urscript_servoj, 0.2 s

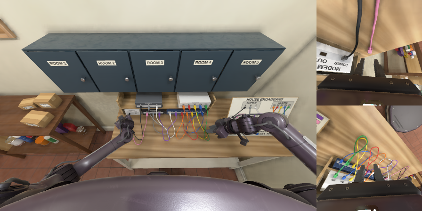R joints -22 64 11 118 -65 -14 57, 404 -310 183, 32 32 -89, -70 72 0, 25. L joints 13 27 -51 81 46 -61 49, 546 287 55, 56 48 -67, -65 76 0, 28. Torso joints 784. Base. Head 0 52. Camera 129 -1 768, 61 0 -79, 0 -100 0
servoj([-0.3855, 1.1156, 0.1947, 2.0543, -1.1328, -0.2433, 0.9899]) # right
rq_move(197) # right
servoj([0.2291, 0.4775, -0.8848, 1.4096, 0.8032, -1.0561, 0.8626]) # left
rq_move(190) # left
set_torso([0.784])
set_base([0.000, 0.000, 0.0000])
set_head([-0.0010, 0.9068])

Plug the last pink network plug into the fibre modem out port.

servoj([-0.3865, 1.1152, 0.1951, 2.0548, -1.1322, -0.2438, 0.9893]) # right
servoj([0.2436, 0.4456, -0.8842, 1.3120, 0.7502, -1.0038, 0.9226]) # left
